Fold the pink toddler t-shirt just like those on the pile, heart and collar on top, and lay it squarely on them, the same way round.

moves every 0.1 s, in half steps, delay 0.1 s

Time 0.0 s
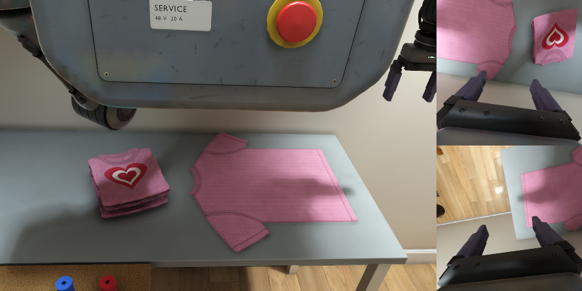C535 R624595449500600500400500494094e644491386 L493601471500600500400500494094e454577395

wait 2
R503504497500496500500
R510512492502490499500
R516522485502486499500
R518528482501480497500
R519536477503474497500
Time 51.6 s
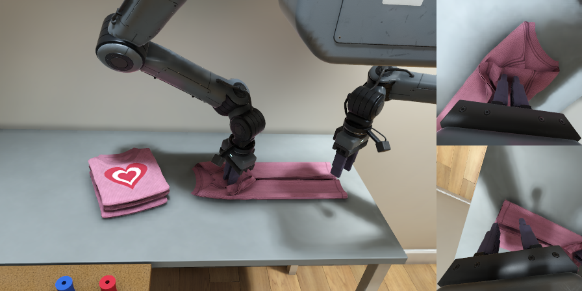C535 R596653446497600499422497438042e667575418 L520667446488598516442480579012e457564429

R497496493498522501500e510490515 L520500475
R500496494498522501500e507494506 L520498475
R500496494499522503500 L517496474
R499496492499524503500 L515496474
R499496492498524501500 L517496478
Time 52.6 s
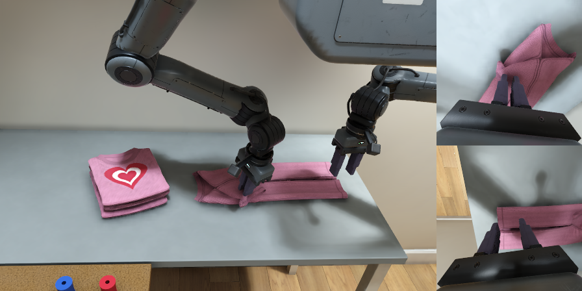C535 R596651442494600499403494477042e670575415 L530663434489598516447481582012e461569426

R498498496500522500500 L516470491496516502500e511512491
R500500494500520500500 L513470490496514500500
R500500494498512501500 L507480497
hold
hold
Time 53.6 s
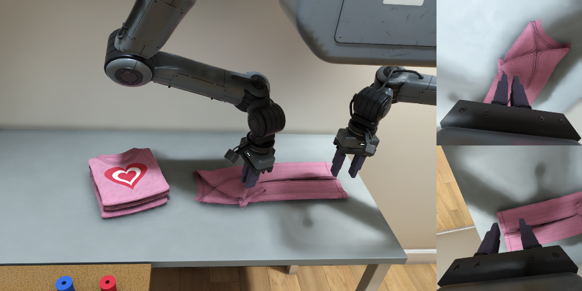C535 R595650441493600499400493493042e669576412 L527657436493599510456488589012e456565425

L463506526491500493500
L466506522491500493500
L473508518491500495500
L480510515491500495500
L487516512
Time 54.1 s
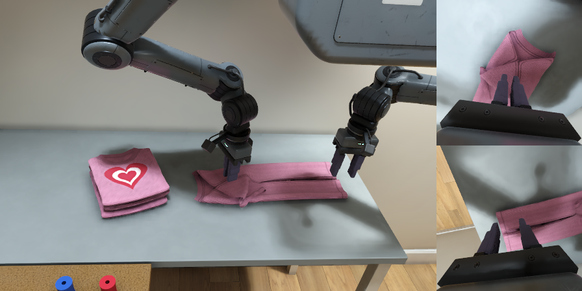C535 R595650441493600499400493493042e669576412 L518659442498600501455498590012e449560426

L490520508
L495526504
L495528504
L495524504
L493518505
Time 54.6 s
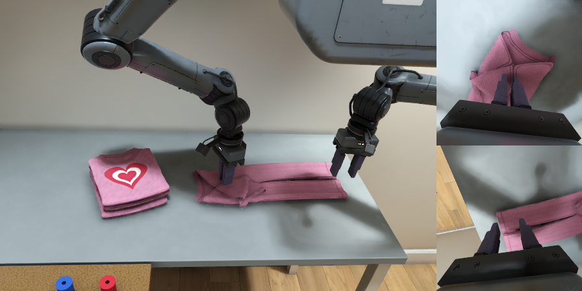C535 R595650441493600499400493493042e669576413 L515666444499600500455500590012e450561425

L495510509e501496508
L496502510
L495498513
L495500513
L494500517
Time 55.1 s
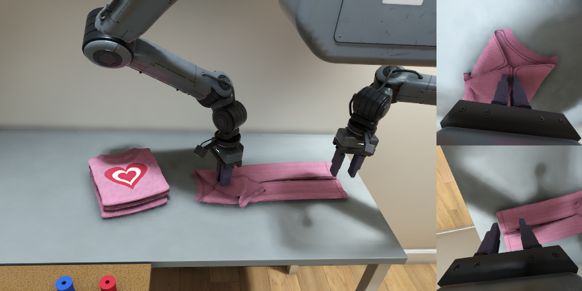C535 R595650441493600499400493493042e669576412 L514667446499600500455500590012e450560427

L495500519
L495500519
L496500521
L496500523
L496500521
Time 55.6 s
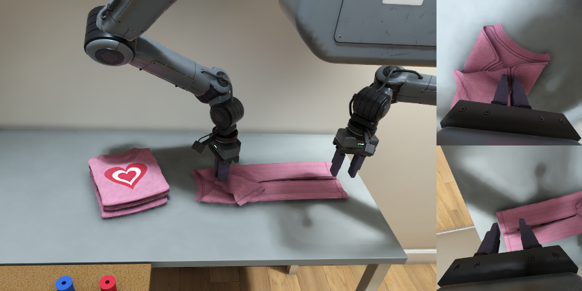C535 R595650441493600499400493493042e669576412 L512667452499600500455500590012e451559429

L497500514
hold
L500500500
hold
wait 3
L500500504
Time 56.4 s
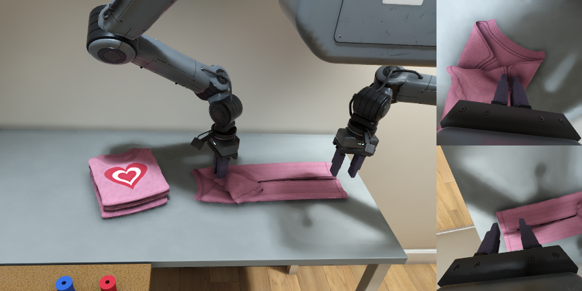C535 R595650441493600499400493493042e669576412 L512667454499600500455500590012e451559429

L499500509499500498500
L499500513
L497500514
L500498515
L498500516
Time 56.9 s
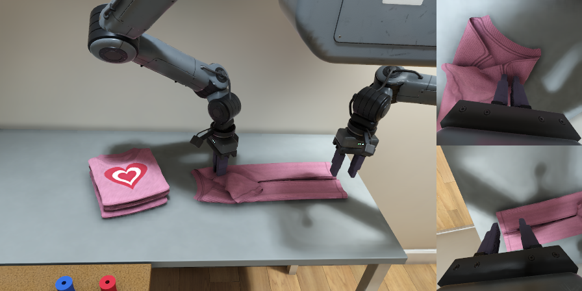C535 R595650441493600499400493493042e669576412 L512667457500600500455500590012e452559430

L498500516
L499500513
L499500513
L498500512
hold
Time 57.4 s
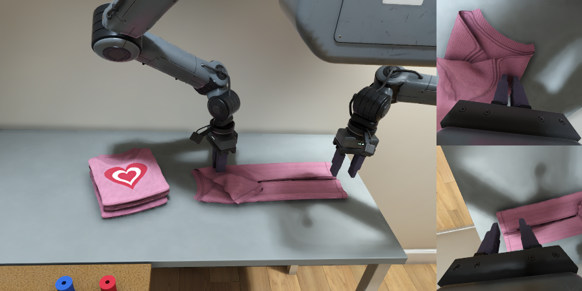C535 R595650441493600499400493493042e669576412 L511667461500600500455500589012e453559432

hold
hold
L496494495
L491488489
L485490484500498500500
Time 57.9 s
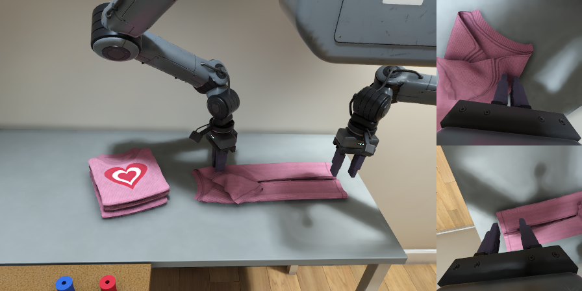C535 R595650441493600499400493493042e669576412 L510666460500600500456500590012e451558431

L485494480
L486502476
L486508476
L490514485
L496516495
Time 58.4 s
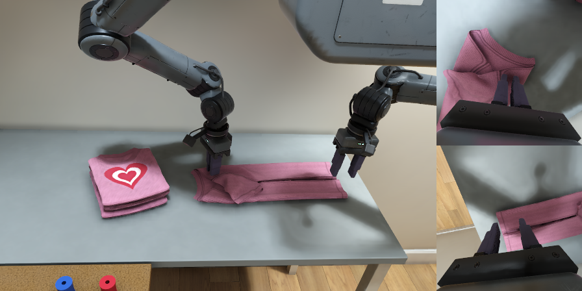C535 R595650441493600499400493493042e669576412 L506667455500600500455500589012e448557427

R501500502 L500516500
L500514500
hold
L501502502
L500500506
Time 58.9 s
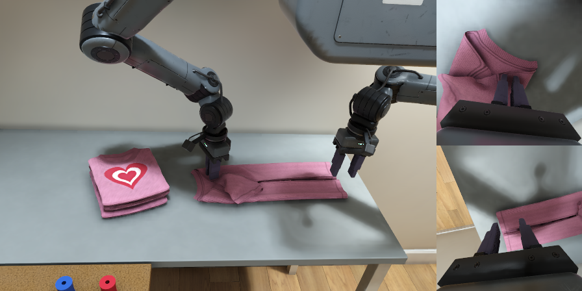C535 R595651441493600499400493493042e669576413 L506670455500600500455500589012e449558427

L499500509
L498500512
L499500513
L498500516
L497500519
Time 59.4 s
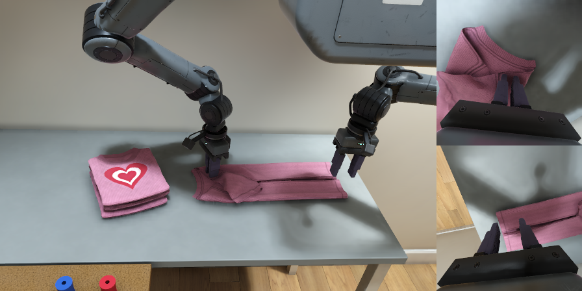C535 R595651441493600499400493493042e669576413 L506670459500600500455500589012e450558428

L497500519502500499500
L497498519e503494512
L498500512
hold
hold
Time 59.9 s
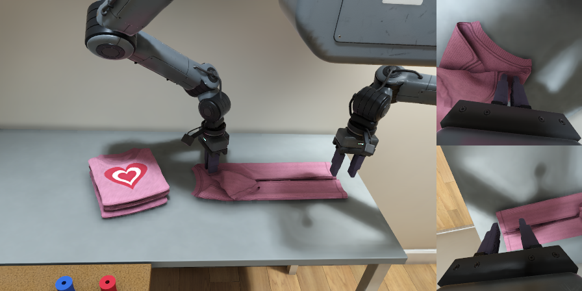C535 R595651441493600499400493493042e669575413 L506670462500600500455500589012e450558430

hold
hold
L500484500500504500500
L500468500498506501500
L498468501498506501500
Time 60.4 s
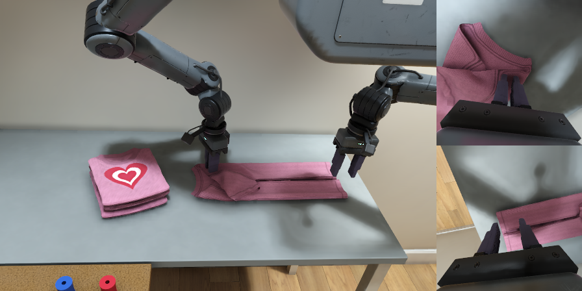C535 R595651441493600499400493493042e669575413 L506666462500600500457500590012e449556431

L500476500500508500514
L500484496500514500500
L501492491500520500527
L500494485500522500500
L500494478500522500539
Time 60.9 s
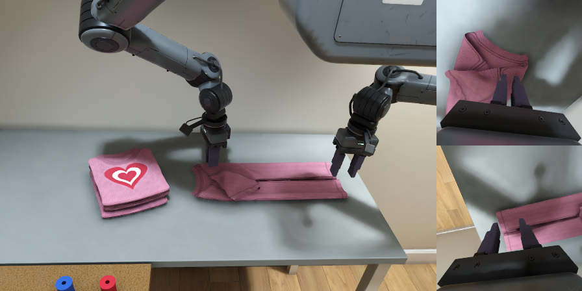C535 R595651441493600499400493493042e669575413 L506662460500600500471500596029e447554431

L500496474500522500500
L501498470500522500523
L500498463500524500500
L498498464500522500500
L499500477500512500500
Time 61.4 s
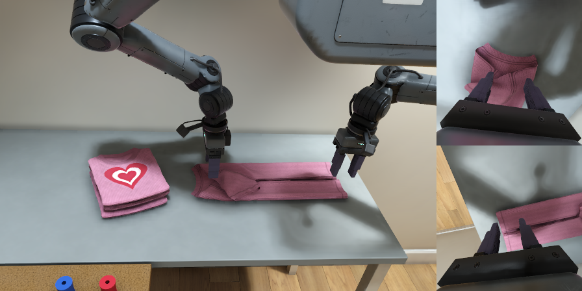C535 R595651441493600499400493493042e669575413 L505661451500600500492500600066e444552428

hold
hold
hold
L499508503500500500480
L499516503
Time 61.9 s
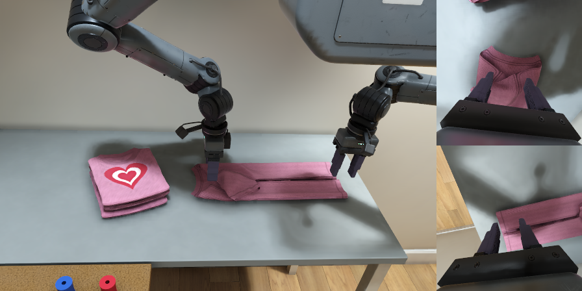C535 R595651441493600499400493493042e669575413 L505662450500600500493500600066e444553428

L500518500
L502518499
L500516500
L500514500
L500514500
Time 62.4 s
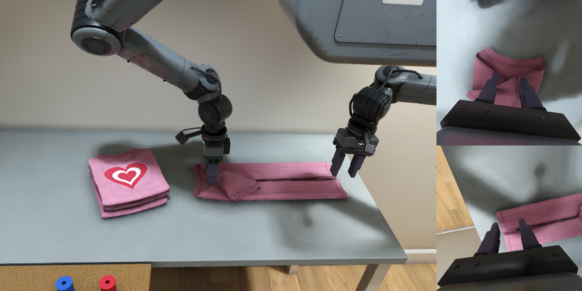C535 R595651441493600499400493493042e669575413 L505667450500600500493500600046e446555428

L500512500
L500510500
L500510500
L500510500
L500508500
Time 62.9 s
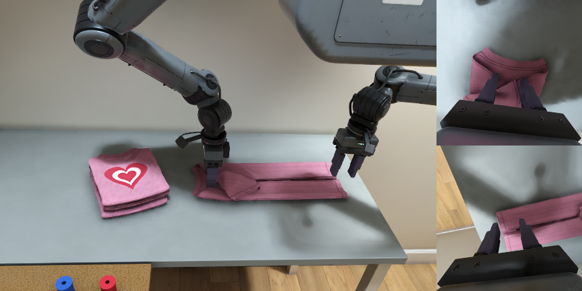C535 R595651441493600499400493493042e669575413 L505670450500600500493500600046e447556428

L500504500
L500502500500500500505
hold
hold
hold
hold
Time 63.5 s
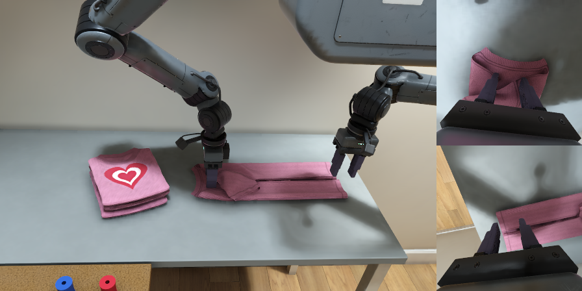C535 R595651441493600499400493493042e669575413 L506670450500600500494500600051e447556428

hold
L500500500500500500505
hold
L500500500500500500505
hold
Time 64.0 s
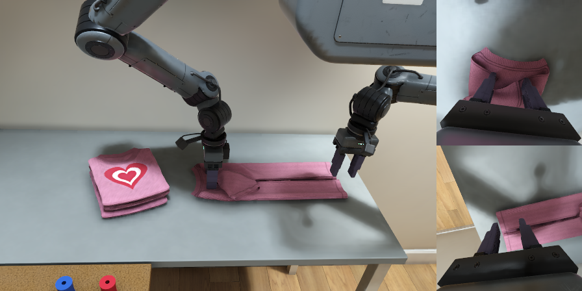C535 R595651441493600499400493493042e669575413 L506670450500600500494500600061e447556428

L500500500500500500505
hold
L500500500500500500506
hold
L500500500500500500505
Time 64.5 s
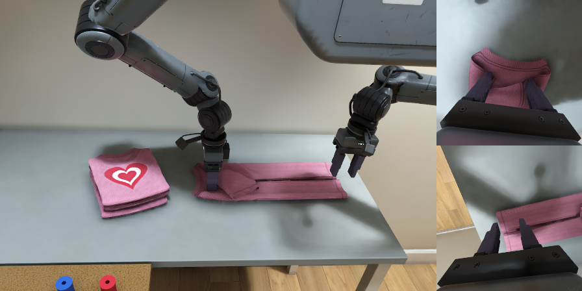C535 R595651441493600499400493493042e669575413 L506670450500600500494500600077e447556427

hold
L500500500500500500505
hold
L500502500500500500505
hold
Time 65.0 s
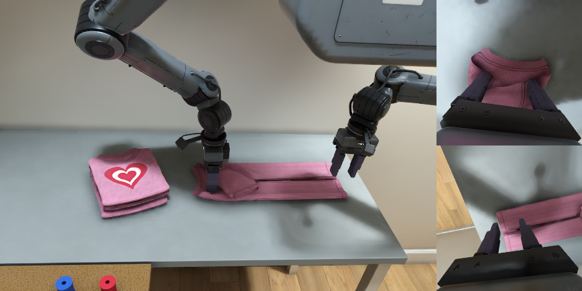C535 R595651441493600499400493493042e669575413 L505670450500600500494500600086e447556427

L500500500500500500505
hold
L500500500
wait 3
L500486500e497492510
L502472499
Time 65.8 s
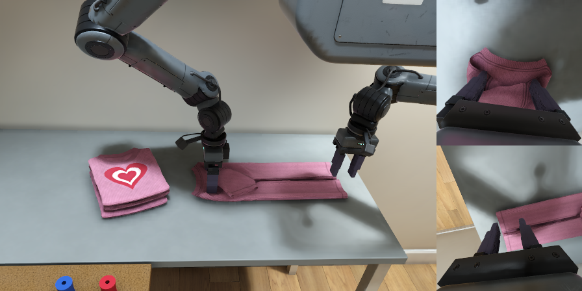C535 R595651441493600499400493493042e669576413 L506668450500600500494500600091e447555428

L503468501
L504468500499502503500
L508468503499508503500
L515468505500514500500
L521470504500516500500
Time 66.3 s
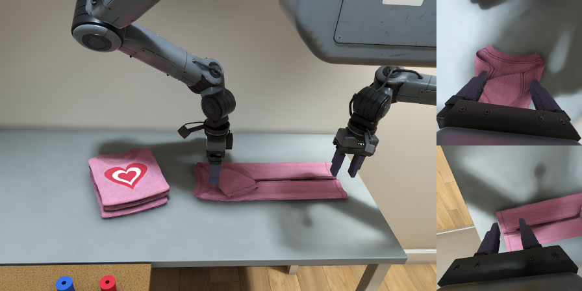C535 R595650441493600499400493493042e669576413 L508660451499600500499500600091e445553430

L529470508500516500500
L539470512500516500500
L546470512498518501500
L553470513498518501500
L554472515500516500500
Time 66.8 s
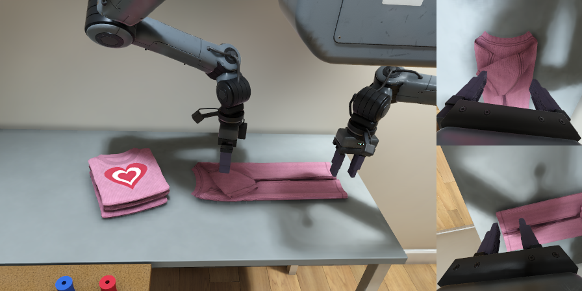C535 R595651441493600499400493493042e669576413 L520651454499600500517500598091e452554438

L532484509
L510496503500502500500
hold
L500500500
L503500501500502500500
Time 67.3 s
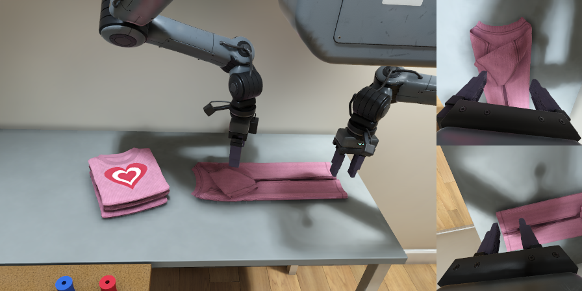C535 R595651441493600499400493493042e669576413 L523649455499600500520500598091e455554440

L512500504500508500500
L524500505500512500495
L533500508498516501500
L539500510498520501491
L544500512500524500500
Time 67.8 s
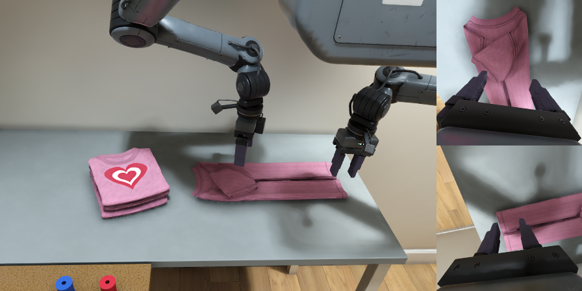C535 R595651441493600499400493493042e669576413 L530650457499600499532501595082e462556445

L546500512500524500496
L550502512498526501500e552500533
L553502513499528503495
L556500516499530503500
L557500513498530501496
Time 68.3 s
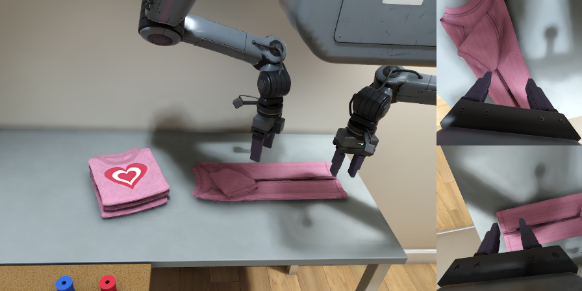C535 R595651441493600499400493493042e669576413 L546650461497600498558503581069e477557453

L558500515500530500500
L559500517500532500495
L561500516498532501500
L561500516498532501495
L560500515498532501500
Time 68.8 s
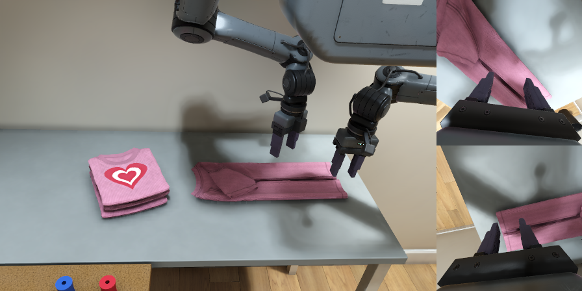C535 R595651441493600499400493493042e669576413 L561650465496600498578504562059e494556458

L560500515501532502496
L560500515501530502500
L558500515498530501495
L554500517498530501500
L552500516500528500497
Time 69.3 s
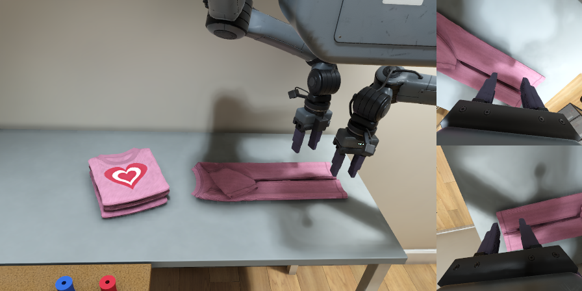C535 R595651441493600499400493493042e669576413 L578650470494600498594506534047e514553460

L550500512500526500500
L546500512500526500497
L544500512500524500500
L541500511500520500500
L536500509498518501500
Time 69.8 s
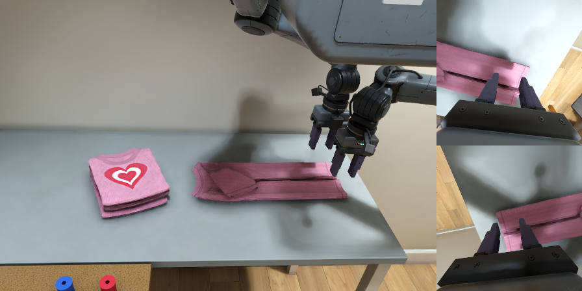C535 R595651441493600499400493493042e669576413 L590650473494600499599506512044e529549459

L529500508498516501500
L515500505
L504500500502502499497
hold
L500500500500500500500
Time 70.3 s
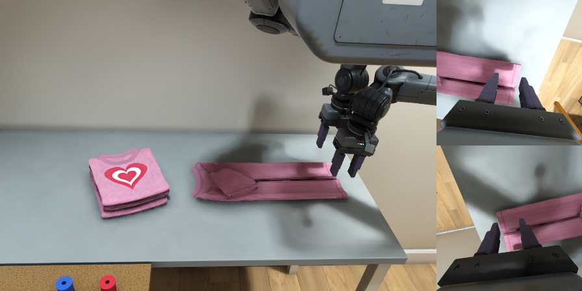C535 R595651441493600499400493493042e669576413 L593650473494600500600506506044e534548457

hold
hold
hold
R500506500 L500506500
R500518500e504516500 L500518500e503516501
R499534498e504534500 L500534500e503532501
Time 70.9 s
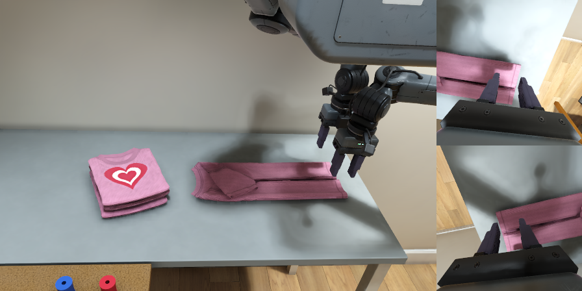C535 R595651441493600499400493493042e669577413 L593651474494600499600507506041e535549457

R500544500e504540498 L500544500e502542499
R500544500e503538497 L500544500e503542497
R500538500e502538499 L500538500e502538499
R500526500e501536502 L500524500e496530506
hold
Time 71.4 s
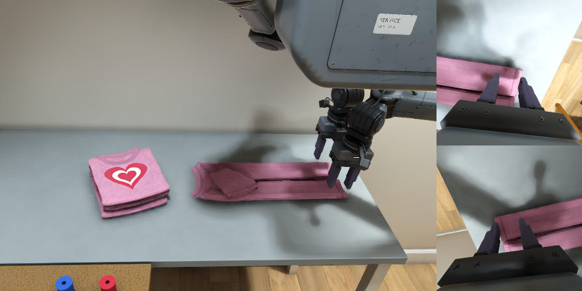C535 R595663441493600499400493493042e670587413 L593662473494600499600507506041e535560457

hold
hold
hold
hold
R500506500501500497500 L500508500
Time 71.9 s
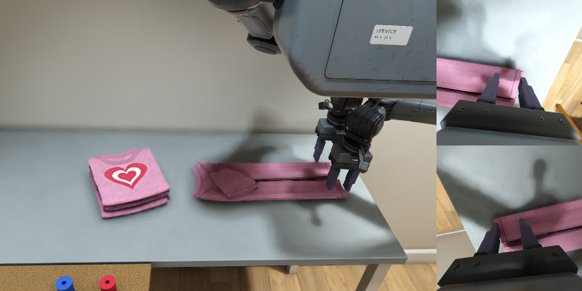C535 R595663441493600499400493493042e670588413 L593663474494600499600507506041e535560457

R503514501 L500516500501500497500
R503520501500502496500 L500522500500500496500
R504520500501502493500 L501522502500500496500
R503518501 L499520503500500496500
R503516501501500497500 L499518503500500496500
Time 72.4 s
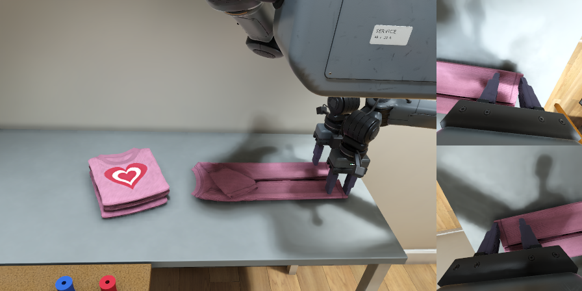C535 R596668441498600500400498494042e668588412 L593669474497600500600503506041e534563456

R503508501 L500510500501500497500
hold
hold
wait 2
R500502500 L500502500
R500506500
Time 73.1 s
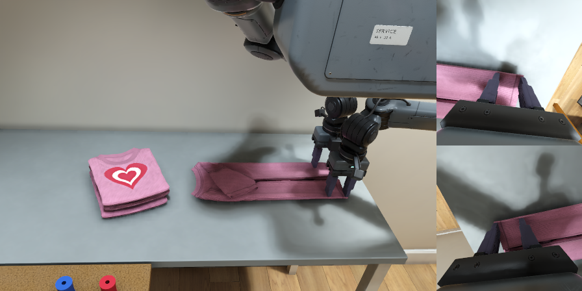C535 R596669441498600501400498494042e669588412 L593669474498600500600502506041e533563456

R500508500 L500504500
R500506500 L500504500
R500506500
R500506500 L500502500
L500504500
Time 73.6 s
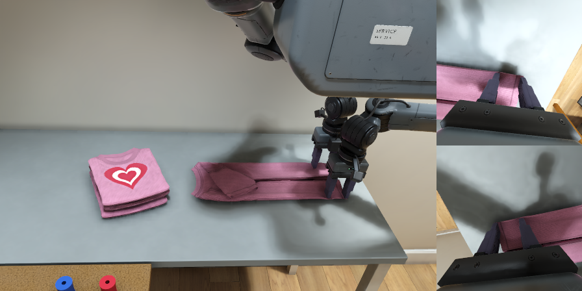C535 R596671441498600501400498494042e669588413 L593670474498600500600502506041e534563456

R500504500
L499504498
R500504500
R498506501500500500496 L497504499500500500496
R496506500 L496504500
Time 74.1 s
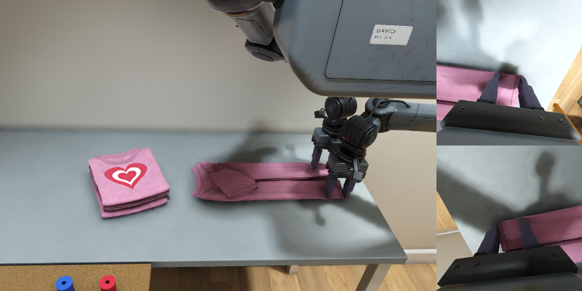C535 R596671441498600501400498494042e669588413 L594671474498600500600502506041e534564455

R494504500500500500490 L493504499500500500490
R491504499 L491504499
R491504499498500501496 L491504499500500500490
R490504497 L491504499500500500496
R490504497501500502495 L491504499501500502490
